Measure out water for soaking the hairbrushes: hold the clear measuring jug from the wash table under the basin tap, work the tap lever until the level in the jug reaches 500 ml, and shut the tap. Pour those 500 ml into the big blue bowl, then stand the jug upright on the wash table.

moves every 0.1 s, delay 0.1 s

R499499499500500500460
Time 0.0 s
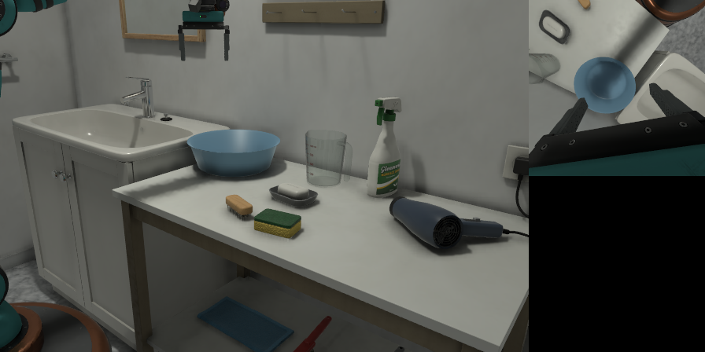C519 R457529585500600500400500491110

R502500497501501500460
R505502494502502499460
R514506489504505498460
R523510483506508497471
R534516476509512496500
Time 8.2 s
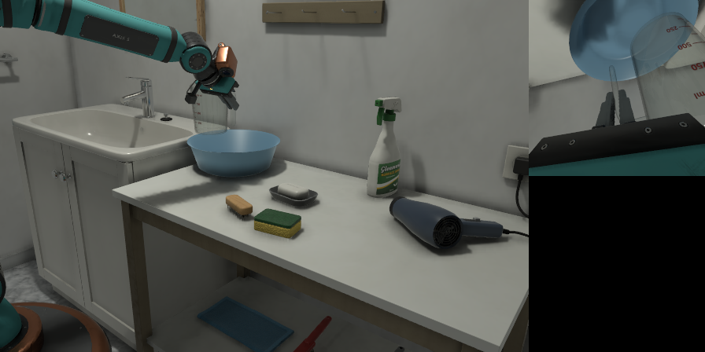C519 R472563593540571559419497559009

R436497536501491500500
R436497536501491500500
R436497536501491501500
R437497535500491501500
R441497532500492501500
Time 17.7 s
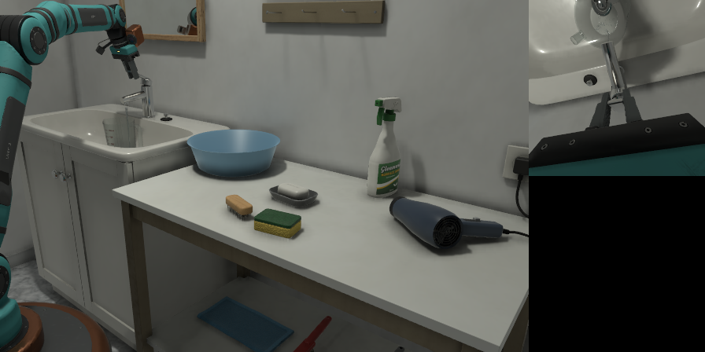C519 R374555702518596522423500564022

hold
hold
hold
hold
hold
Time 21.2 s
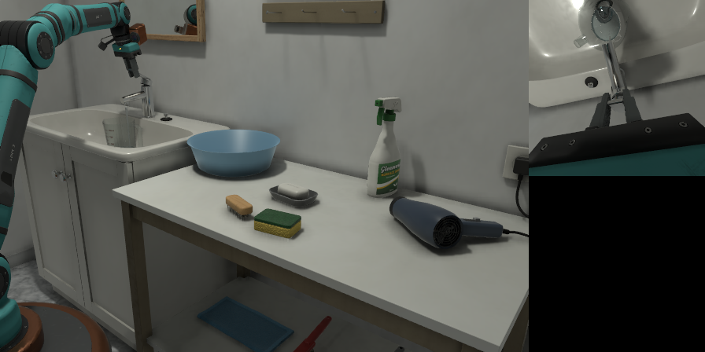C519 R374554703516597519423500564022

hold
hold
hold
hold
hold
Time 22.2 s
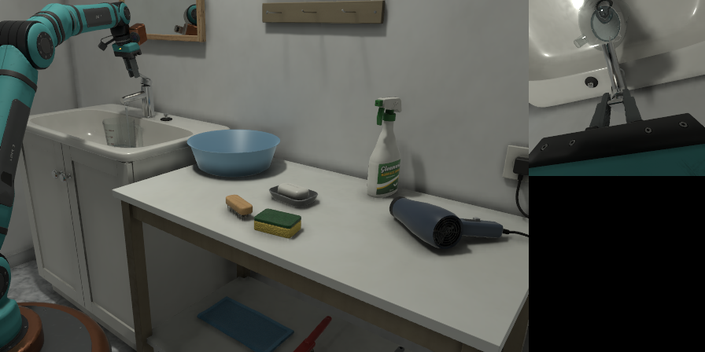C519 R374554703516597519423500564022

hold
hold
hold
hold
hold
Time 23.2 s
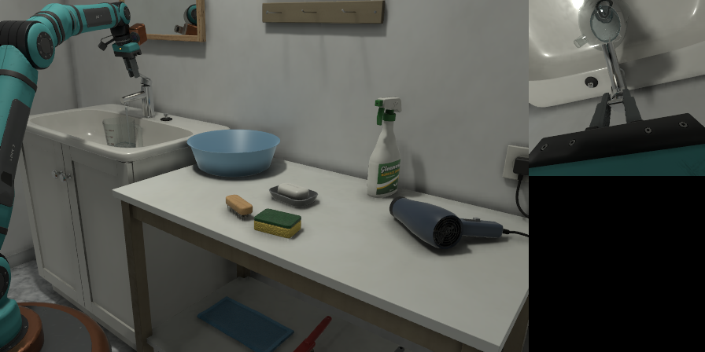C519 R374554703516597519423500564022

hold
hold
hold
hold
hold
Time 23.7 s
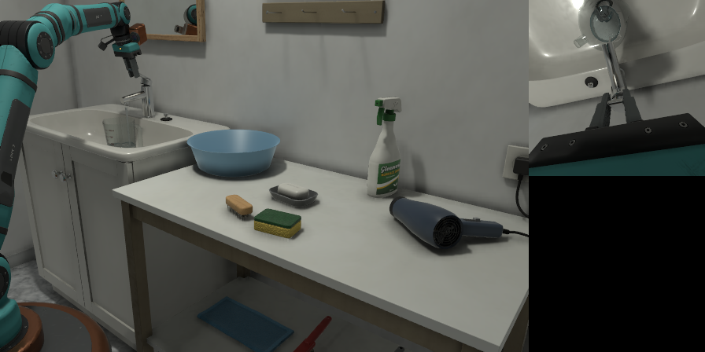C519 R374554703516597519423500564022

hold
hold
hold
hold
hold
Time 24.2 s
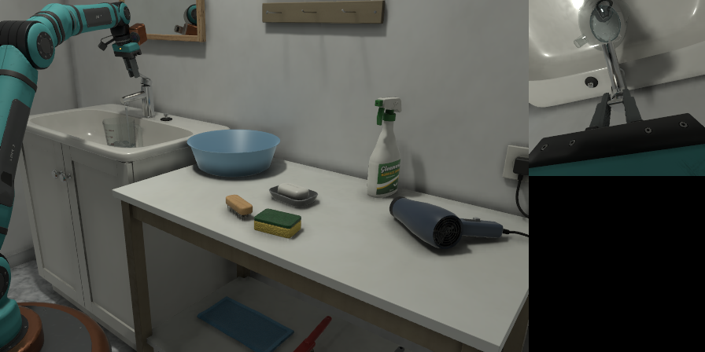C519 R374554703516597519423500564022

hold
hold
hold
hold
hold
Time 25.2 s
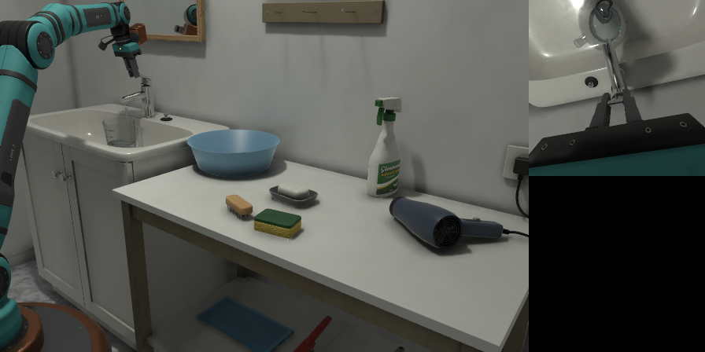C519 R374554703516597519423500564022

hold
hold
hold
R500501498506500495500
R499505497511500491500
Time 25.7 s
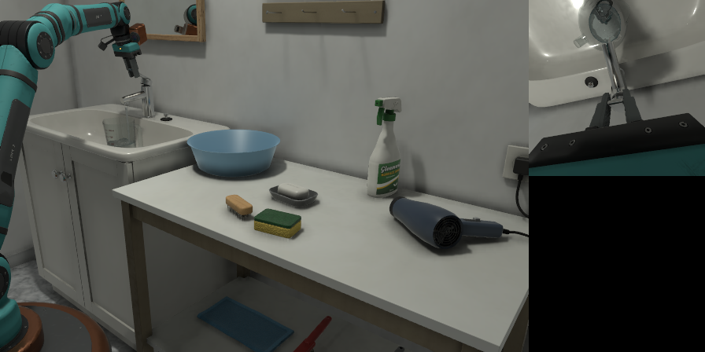C519 R374554703517597520423500564022

R498507496514500488500
R497507496513500489500
R498505497509500493500
R499502497505500496500
hold
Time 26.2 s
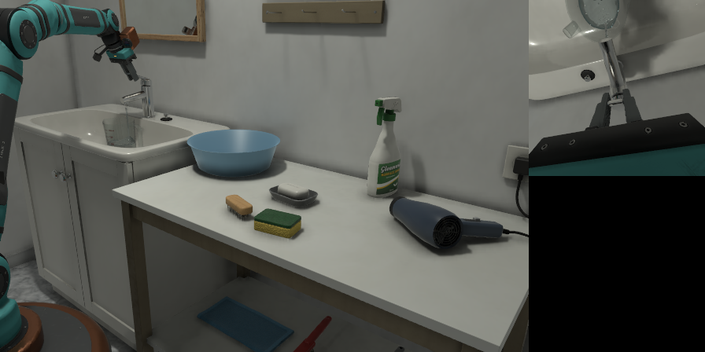C519 R373557702530589535423500564022

R500500498
hold
hold
hold
hold
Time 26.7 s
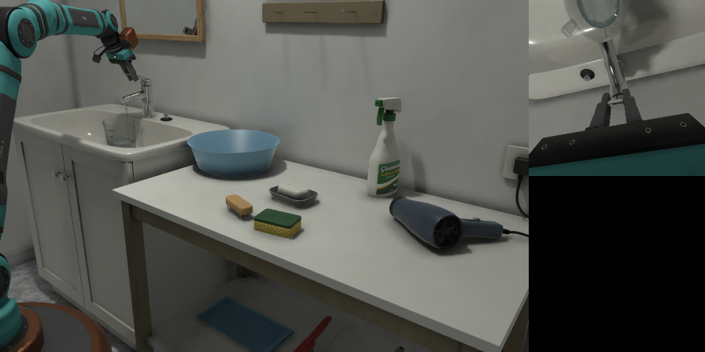C519 R373557702530588536423500564022

hold
hold
hold
hold
hold
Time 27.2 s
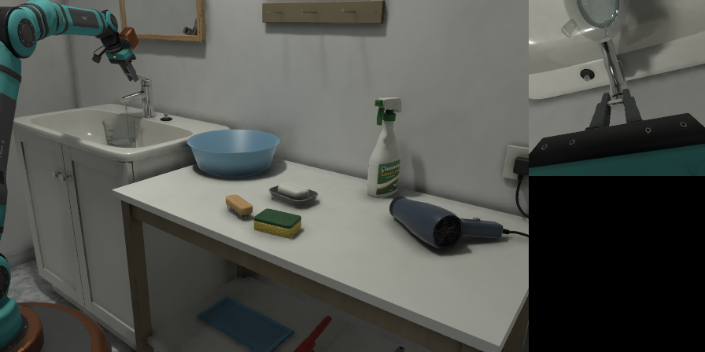C519 R373557702530588536423500564022

hold
R500499498
hold
R500500498500500499500
R499502498504500497500
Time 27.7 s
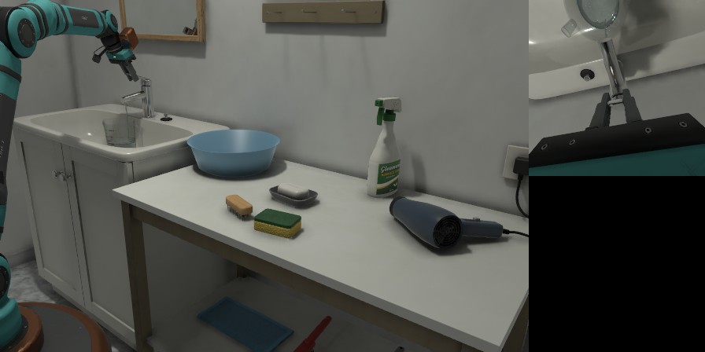C519 R373557702530588536423500564022

R499504497507500494500
R499507497511500491500
R499507497511500491500
R499505497508500493500
hold
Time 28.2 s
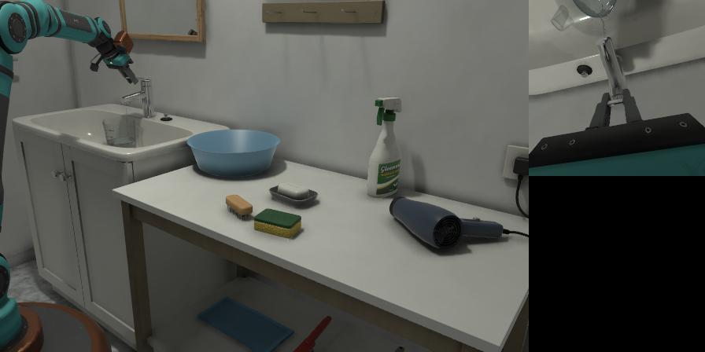C519 R373560702540579547423500564022

hold
hold
R500502498500500500500
R500500498497500502500
R500497498493500505500
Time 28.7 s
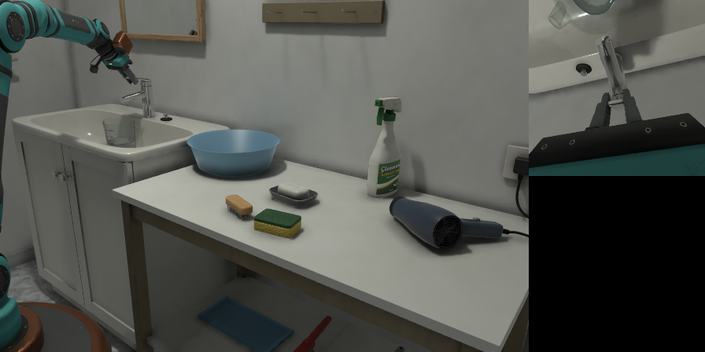C519 R373560702540578548423500564022

R501493499489500509500
R501491499486500511500
R501492499489500509500
hold
hold
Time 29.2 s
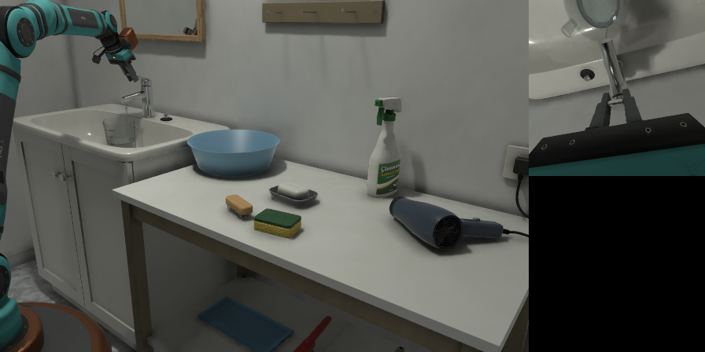C519 R373558702530589536423500564022

R500498499
hold
hold
hold
hold
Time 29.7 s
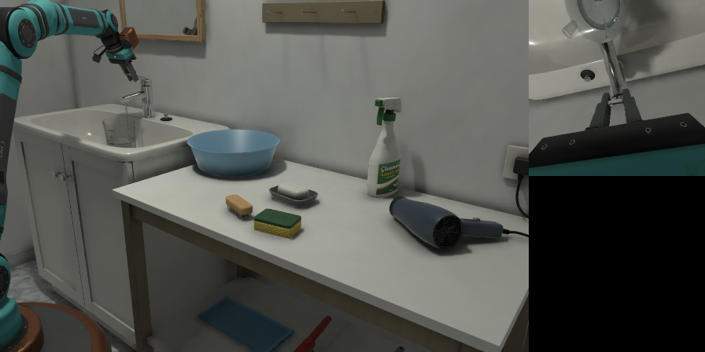C519 R373557702530589535423500564022

hold
hold
hold
R500499499501500499500
R499503498506500495500
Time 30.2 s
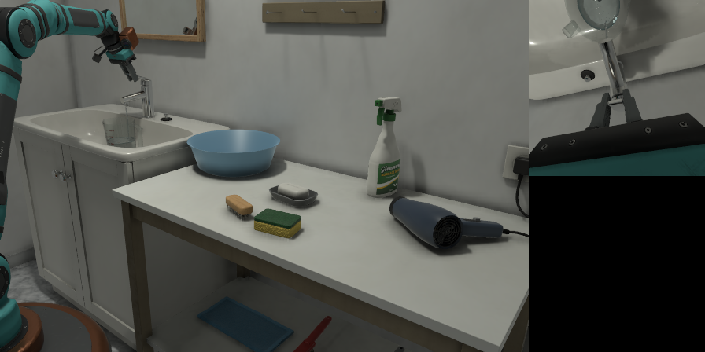C519 R373557702530589535423500564022

R499507497512500490500
R499508497513500489500
R499506497510500491500
R499503498505500496500
hold
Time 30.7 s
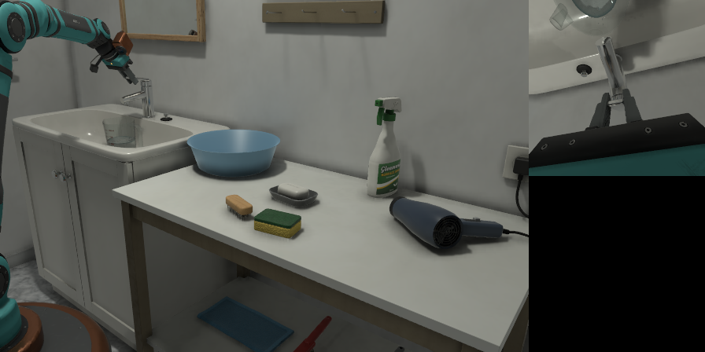C519 R373560702539579547423500564022

R500502498
hold
hold
R500502498501500499534
hold
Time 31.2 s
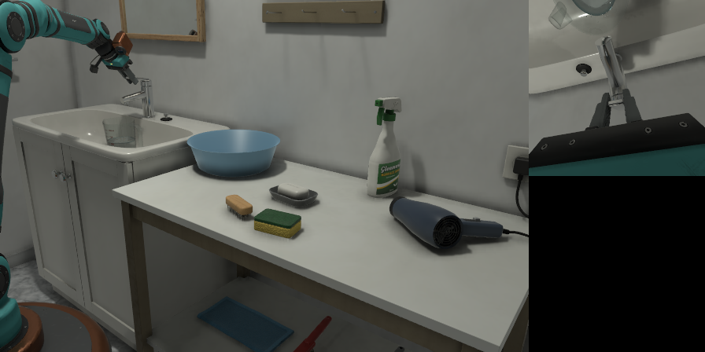C519 R373560702540578548423500564028

hold
R499497498
hold
hold
R498496498
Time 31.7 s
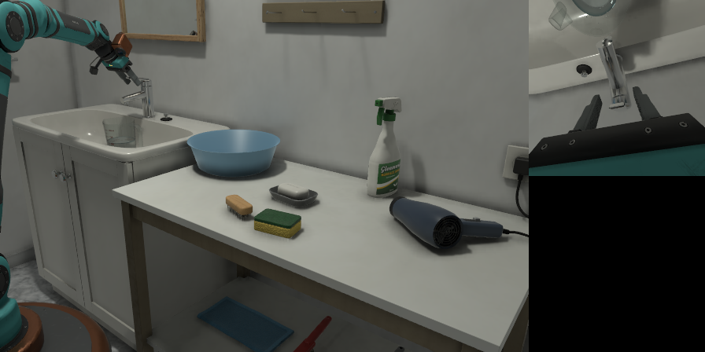C519 R373561701540578548423500564056

R496493495499500501500
R493487490
R488480483498500502500
R487482472498499502500
R491493461500497501500
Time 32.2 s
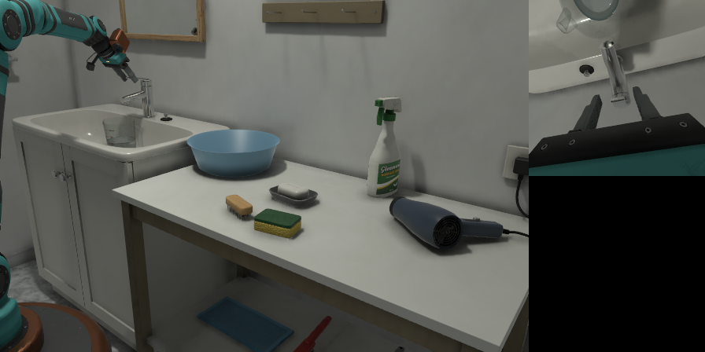C519 R370556697539579547423500564056

R498509452502495499474
R504524449504493498500
R509536451505492497500
R513545455506491497500
R515550460506491497500
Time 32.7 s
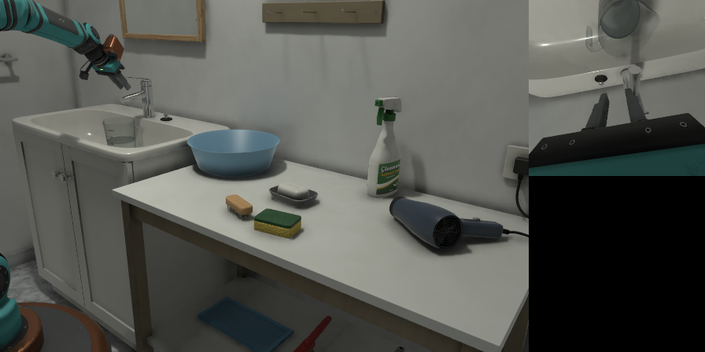C519 R371564679536576554418499557030

R515553465506491497500
R513554471506491497500
R510556479505492497500
R507554488504493498500
R504551496503495498500
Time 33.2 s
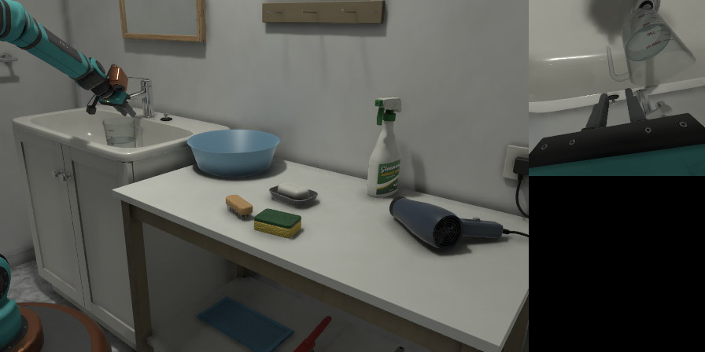C519 R377589666532569565411498545030

R502541500503496499500
R500530501
R500517500501498500500
hold
R500502499
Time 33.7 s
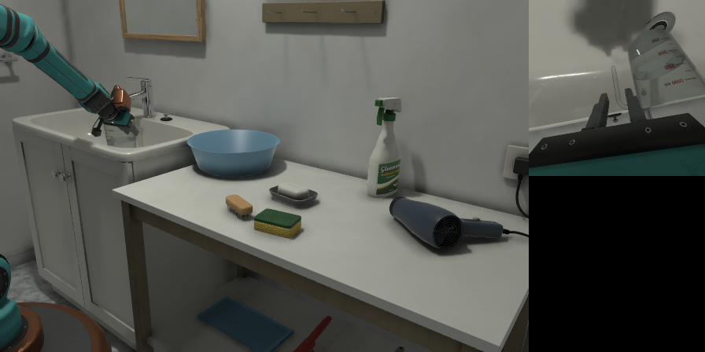C519 R378602666529567568409498541030

hold
hold
hold
R501502502
R503505505
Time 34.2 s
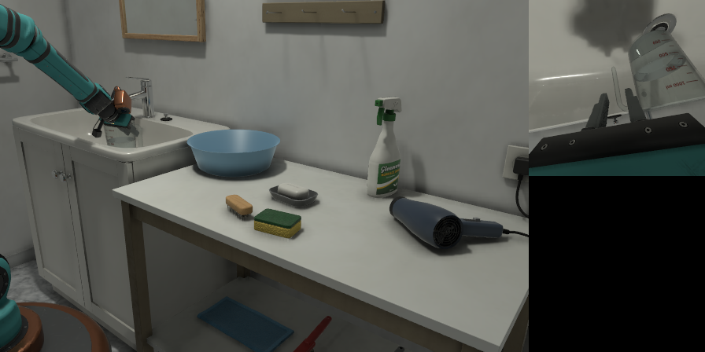C519 R378602666529567568409498541030

R506510511500501500500
R508512516
R509511520
R509508520
R508503516500500500500
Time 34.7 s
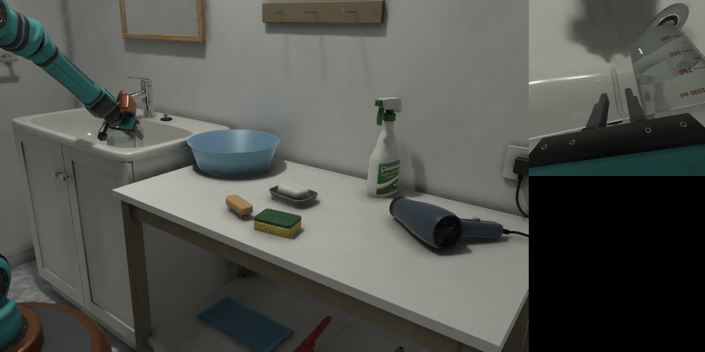C519 R381607673530567568409498542030

R505501511
hold
hold
R500499500
R500499500500500500470
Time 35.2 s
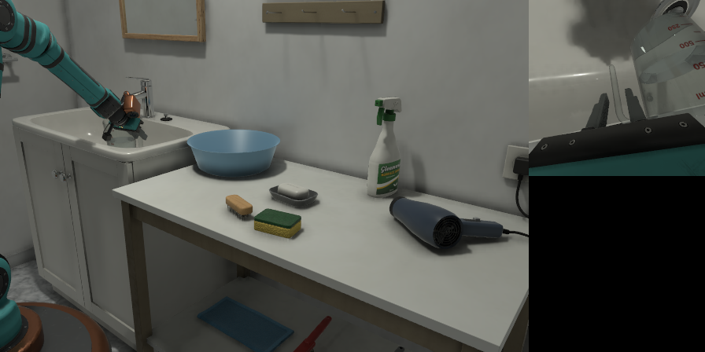C519 R382608676530567568409498542030

hold
hold
hold
hold
hold
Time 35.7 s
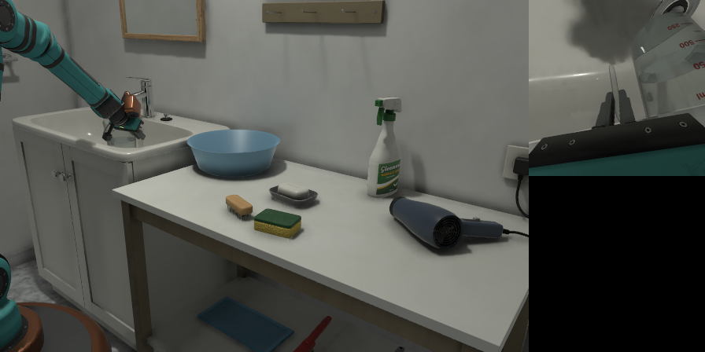C519 R383608676530567568409498542010

R500496498
R500494497
R502489494
R505484489
R514482478501500502500
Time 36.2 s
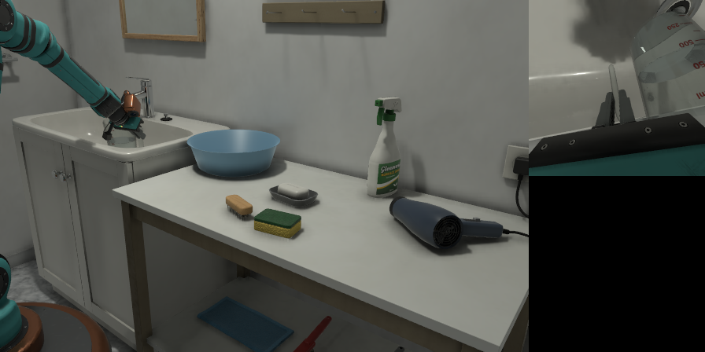C519 R384606675531568567409500542010

R524482468500500503500
R533483459500500504500
R537484457
R537483456500501503500
R536482457500502502500
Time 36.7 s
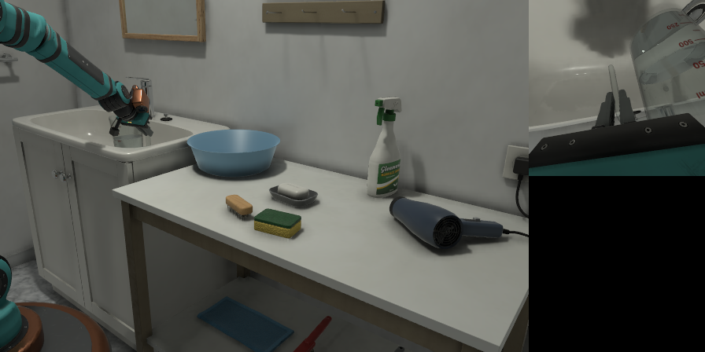C519 R397600659529569566409498542010

R533477458500503502500
R531471458500504502500
R529464459501505502500
R527459460501506502500
R526456460501506502500
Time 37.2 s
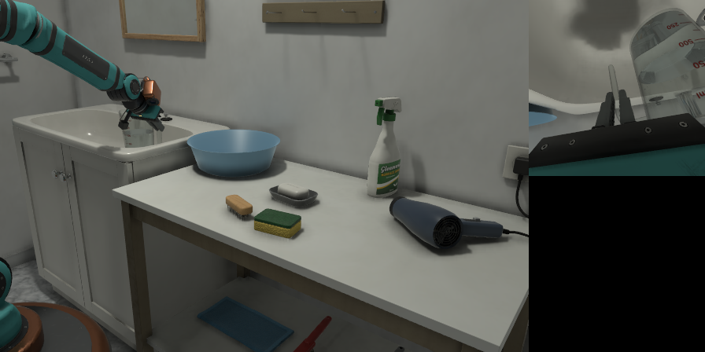C519 R411589642531571564411498546010

R525455461501507502500
R526456461501507502500
R527456461502507501500
R530460461502507501500
R533464461502508501500
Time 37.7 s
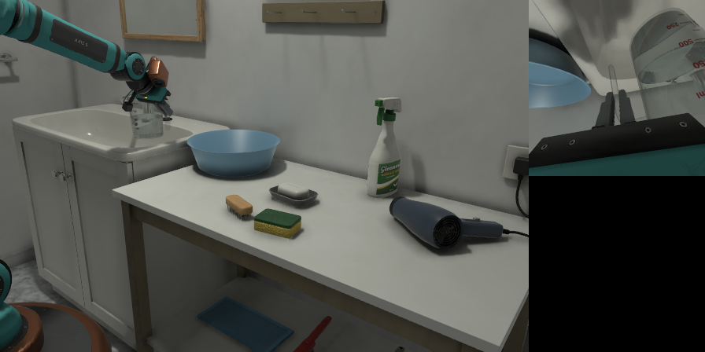C519 R422572626537571560416498554010

R538471462501509501500
R542477463501509501500
R547483464501510501500
R551488464502510501500
R554492465502511501500
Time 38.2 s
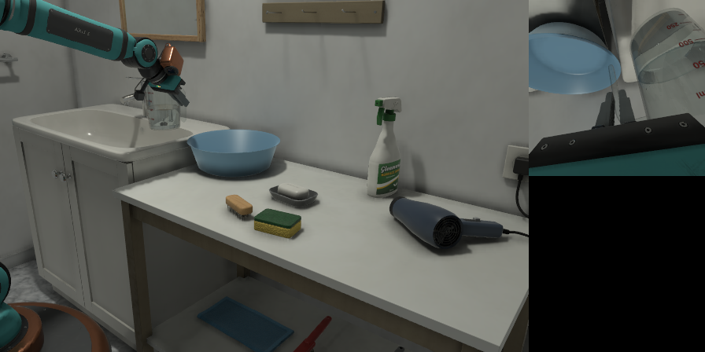C519 R439564612543571556422498563010

R556495465502511501500
R557496465501511501500
R557497465501511501500
R557497465501511501500
R557496466502511501500
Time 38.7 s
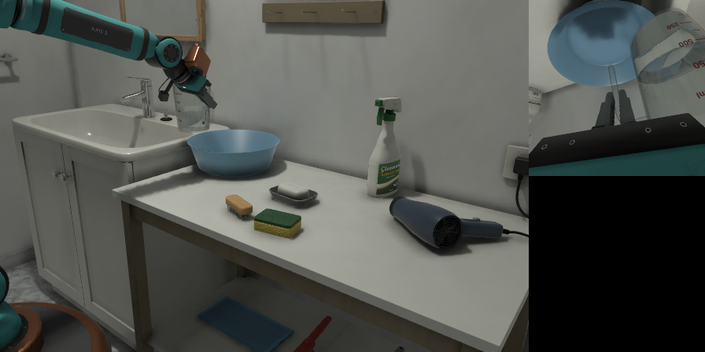C519 R465564596552571548434498575010

R557496465502511501500
R556497466502511501500
R553496468502510501500
R546496472502509501500
R535496478502507501500
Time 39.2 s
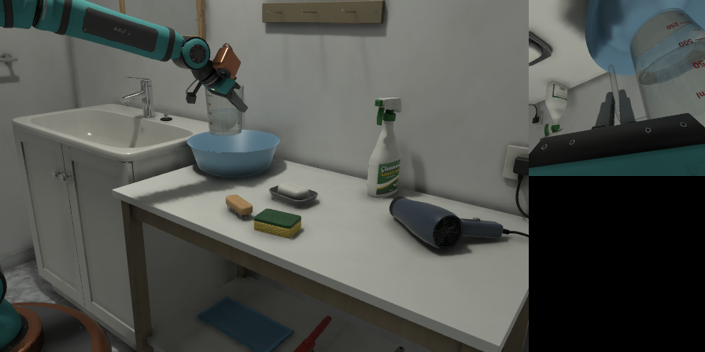C519 R488563582558571540446497584010

R523497485502505501500
R512497492
R505497496
R501497498501501500500
R499497499502501500500
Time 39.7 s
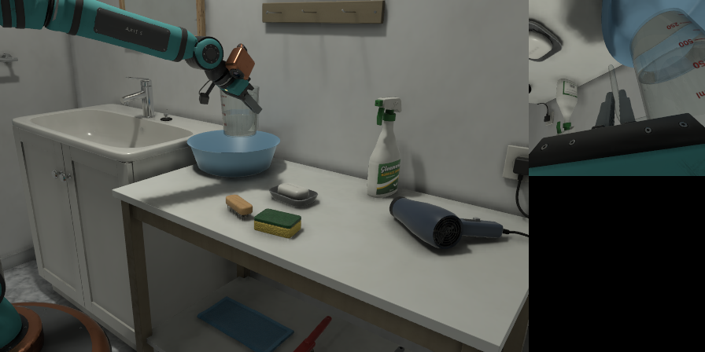C519 R495563578560571537450498586010

hold
R498497499503500501500
R498496499
hold
hold
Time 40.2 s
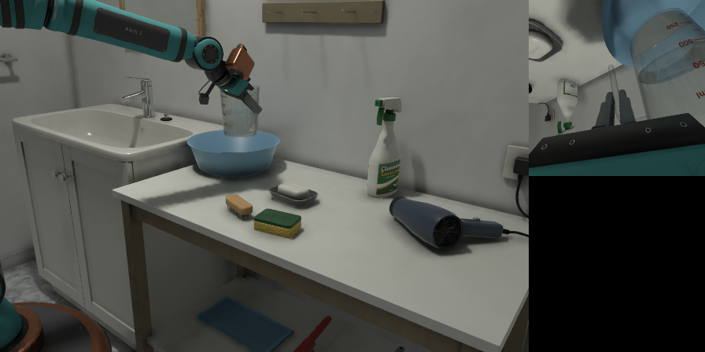C519 R495563578560571537450497587010

R499496500501500500500
R499496500499500499500
R498495501495500497500
R497494503491500494500
R496494505488500492500
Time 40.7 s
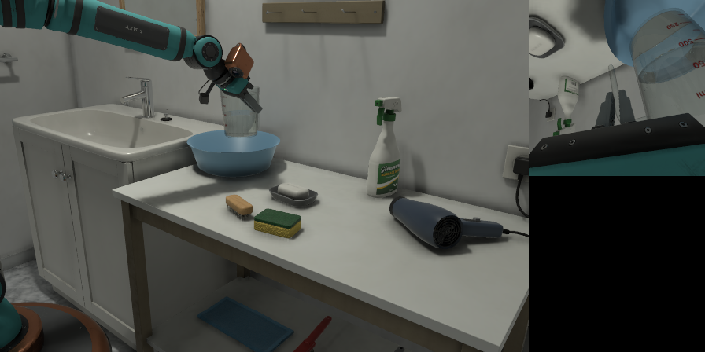C519 R495563578563571532450506586010

R496495507486500491500
R495497508485500491500
R494499509484500491500
R492501510484499490500
R492503511485499490500
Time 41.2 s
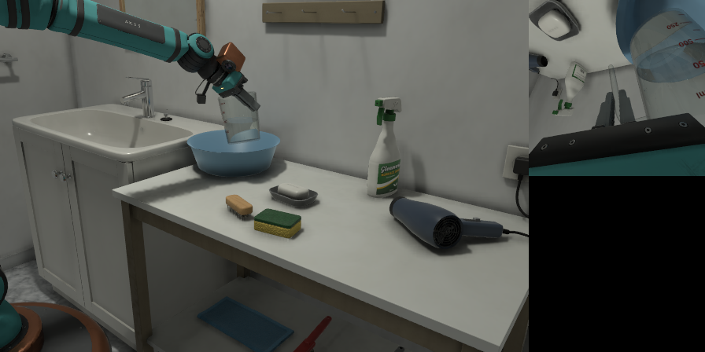C519 R493563582573566514453535581010

R491503512485500491500
R491502512486500492500
R492499511486500492500
R492498510487500492500
R493498509488500492500
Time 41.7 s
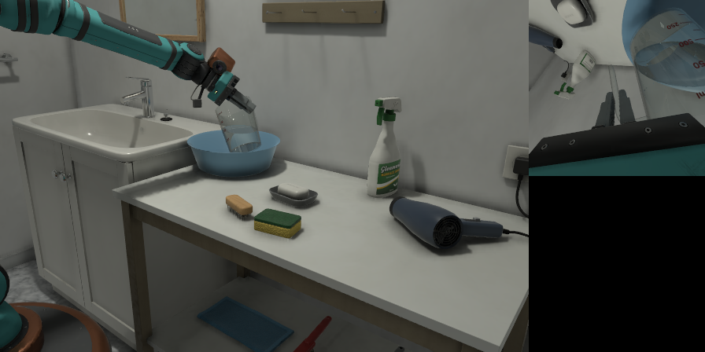C519 R491564587582557499460559570010

R493498509489500493500
R493497508490500494500
R494497507491500495500
R495497507492500495500
R495497506493500495500
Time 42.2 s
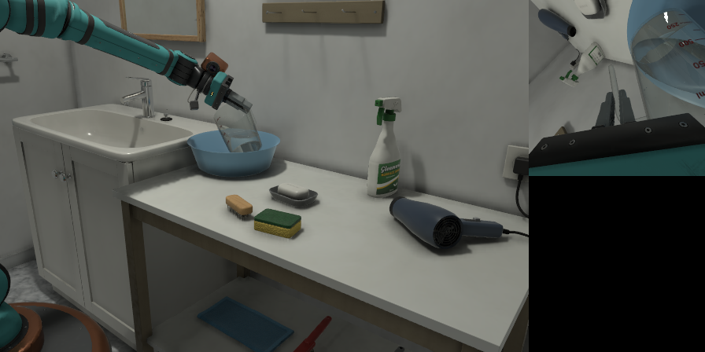C519 R488564591587548490466573559010

R495497505494500495500
R495497505495500496500
R495497505494500496500
R496497505494500496500
R496497505494500496500
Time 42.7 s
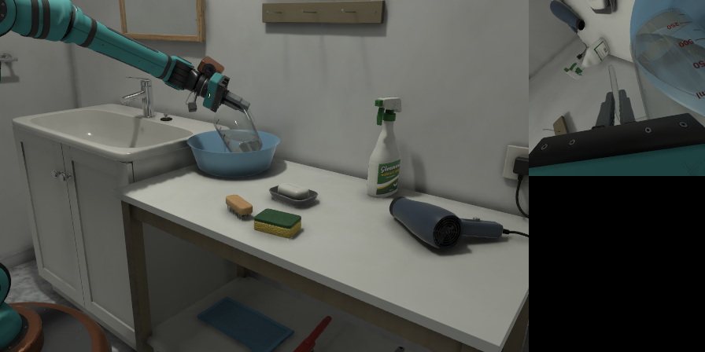C519 R487564593590542486471580552010

R495498505494499497500
R495498505494500497500
R495498505494500496500
R496498505494500496500
R495498505494500496500
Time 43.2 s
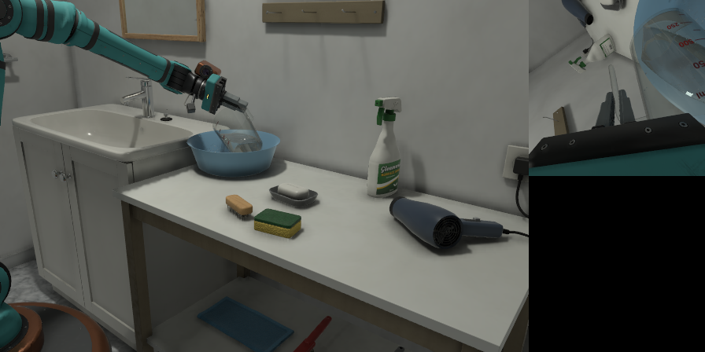C519 R486565595592535482475587543010

R495497506494500496500
R494497506494500496500
R495497507494500496500
R495497507494500496500
R495496507493500495500
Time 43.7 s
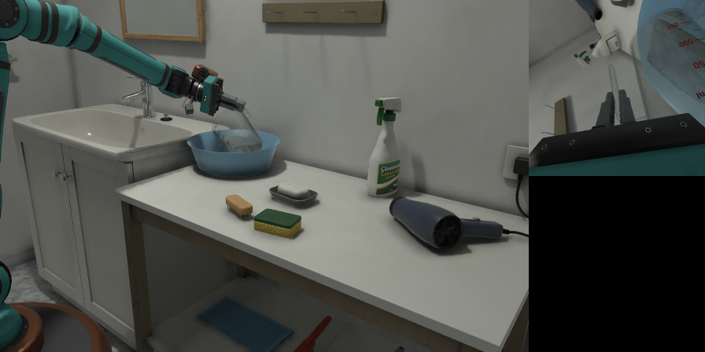C519 R484564599594527479481592534010

R494496507493500495500
R493495508493500495500
R493494508493500496500
R494494508492500495500
R494494508492500495500
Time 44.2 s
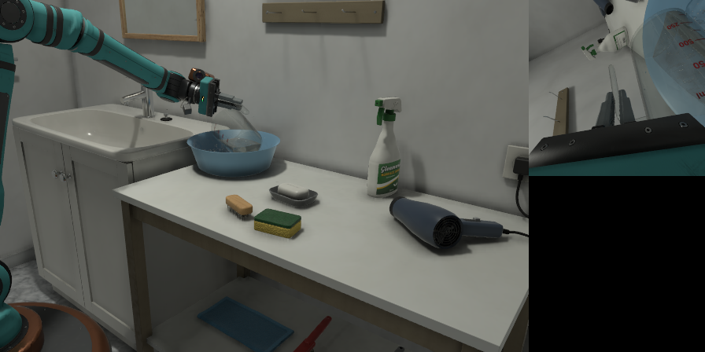C519 R482563602595519476487596523010

R494494509492500495500
R493493510492500495500
R492491510491500494500
R492489511490500494500
R492486512488500493500
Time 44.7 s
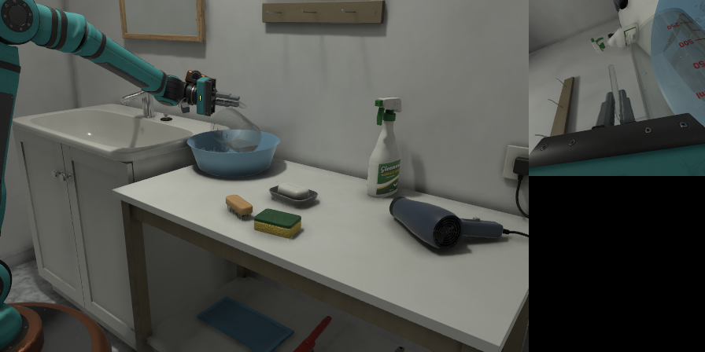C519 R479561607596508475494599510009

R491484514487500492500
R490482515486500491500
R489480516486500491500
R490481514487500492500
R491483513489500493500
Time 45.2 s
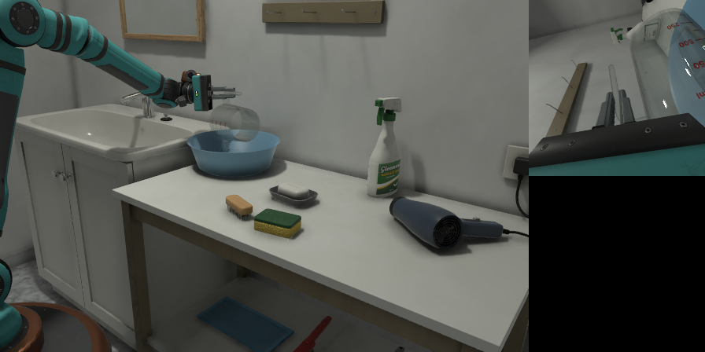C519 R476555613596493474505600492009

R493487510491500495500
R495490506494500496500
R497494503
hold
R499498499499500499500
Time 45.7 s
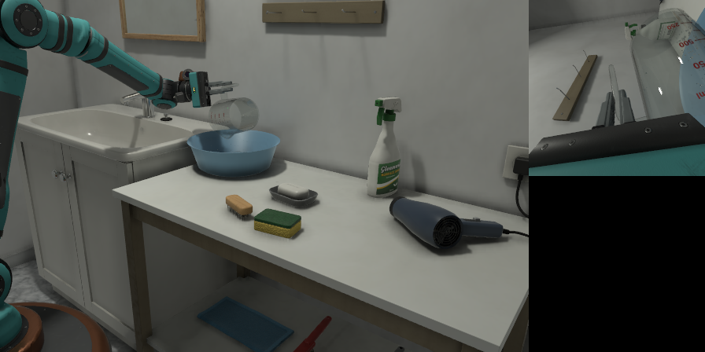C519 R473551617596485475511598482009

hold
hold
hold
hold
hold
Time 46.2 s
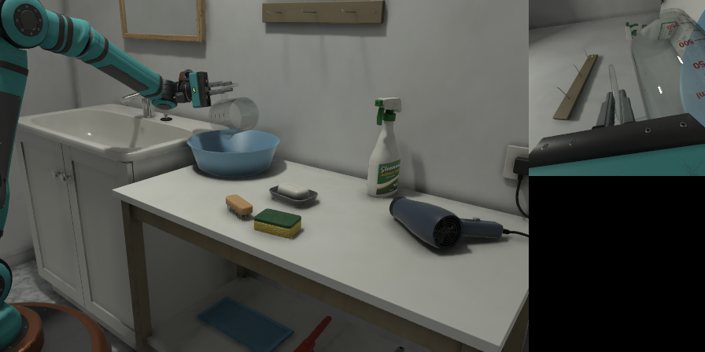C519 R473551616596484476511598481009

hold
hold
hold
R499498499499500499500
hold
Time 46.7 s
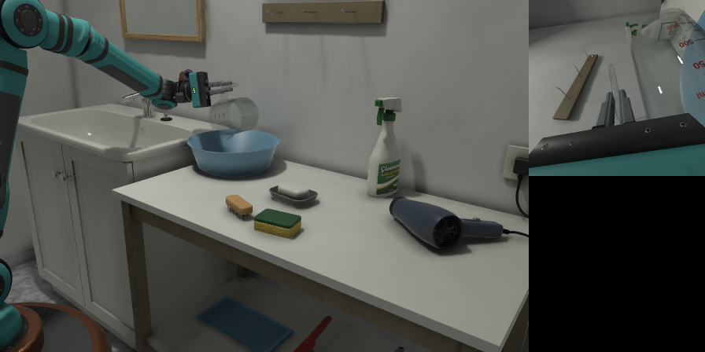C519 R473551616596484476511598481009

hold
hold
R499497499500500500500
hold
hold
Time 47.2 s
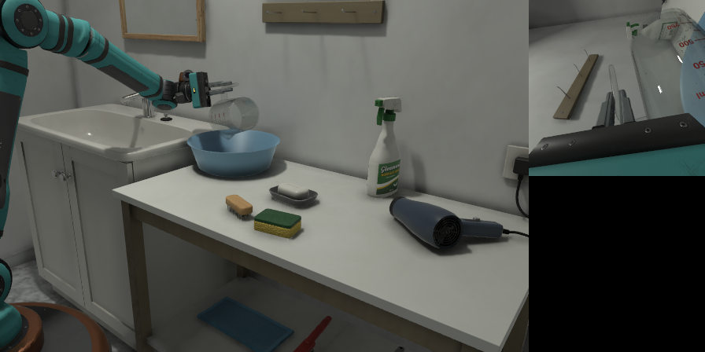C519 R473551617596484476512597481009

hold
hold
hold
hold
hold
